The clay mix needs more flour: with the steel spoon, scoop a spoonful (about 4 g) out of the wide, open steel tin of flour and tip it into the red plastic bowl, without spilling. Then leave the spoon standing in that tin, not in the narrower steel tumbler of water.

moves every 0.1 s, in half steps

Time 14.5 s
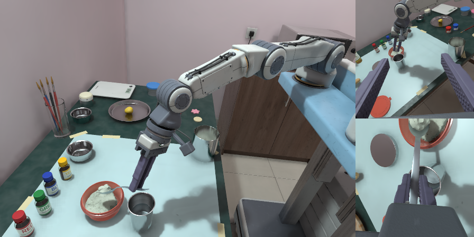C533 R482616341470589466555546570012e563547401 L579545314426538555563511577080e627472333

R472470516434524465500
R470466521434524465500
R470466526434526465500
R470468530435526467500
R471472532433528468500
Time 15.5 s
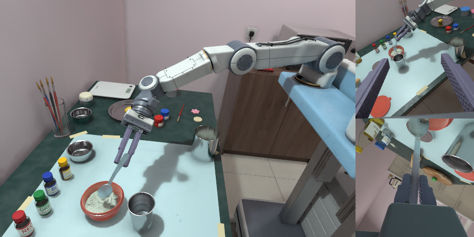C533 R472607353477541412591542496012e553555425 L579545314426538555563511577080e627472333

R483496524464524480500
R488498517473518486500
R494498510485510492500
hold
hold
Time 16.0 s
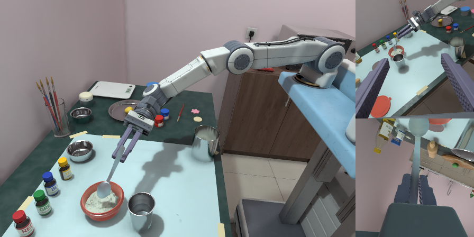C533 R469607356470528409593531479012e552555428 L579545314426538555563511577080e627472333

hold
hold
hold
hold
R502484499
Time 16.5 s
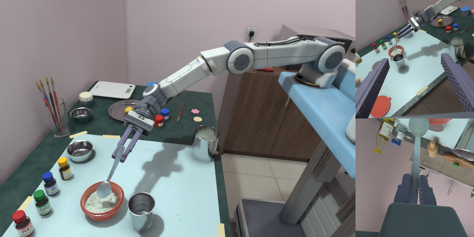C533 R469607356470527409593531478012e552556428 L579545314426538555563511577080e627472333

R504464503501498497500
R512432510504496494500
R523406524508496489500
R544392545512494483500
R566392563516492474500
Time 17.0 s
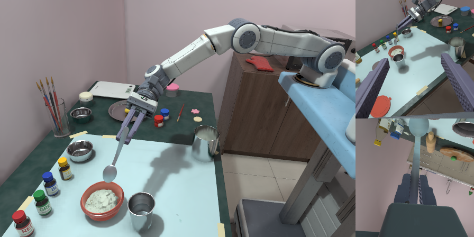C533 R473592360473533409595526482012e553539429 L579545314426538555563511577080e627472333

R590412583520492468500
R605432596524492462500
R616458606526492458500
R622476609529492455500
R626490612531494454500
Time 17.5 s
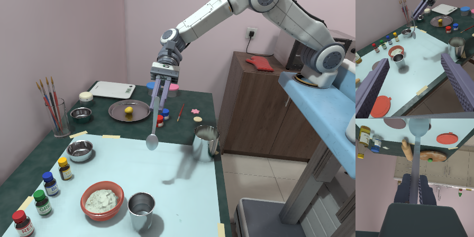C533 R492581377487550414599505488012e562510438 L579545314426538555563511577080e627472333

R627498614531494454500
R629506613533496453500
R630514610534496452500
R623536602537494453500
R609562587537492457500
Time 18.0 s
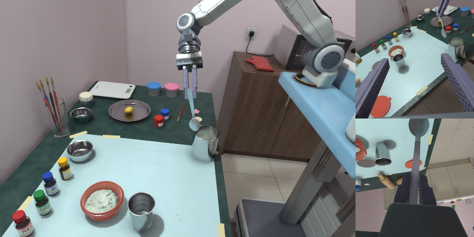C533 R517582399508569428597477488012e572496445 L579545314426538555563511577080e627472333

R575600559529492468500
R542626531519492480500
R517634512
R506624504
R503600501
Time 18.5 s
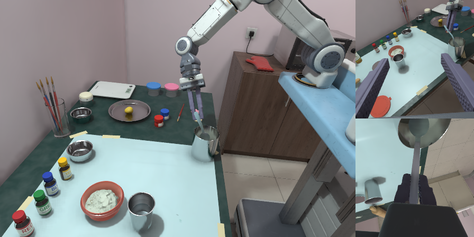C533 R527604406522575438593464489012e565505446 L579545314426538555563511577080e627472333

R503578501
R503556501
R504540503
R504524503
hold
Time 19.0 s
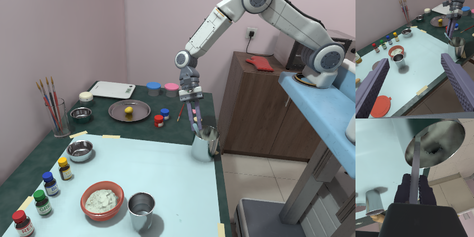C533 R527616407521575438593464489012e561512446 L579545314426538555563511577080e627472333

hold
hold
hold
hold
hold
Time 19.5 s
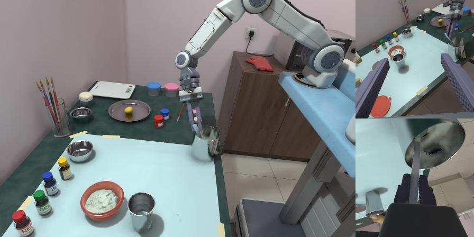C533 R527617407521575438593464489012e561512446 L579545314426538555563511577080e627472333

hold
R500500500
hold
R500500500500500500518
hold
